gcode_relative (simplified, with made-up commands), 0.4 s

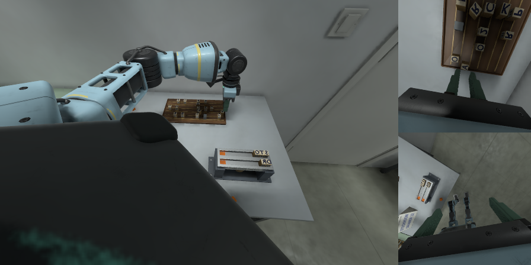R 402 -158 394, 0 0 -100, 0 -100 0, 110. L 591 353 58, 0 0 -100, 73 69 0, 22. Base. Head 50 51. Camera 173 58 478, 41 48 -78, 76 -65 0

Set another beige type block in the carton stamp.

T2 G91 G1 X0.6 Y0.1 Z-2.8
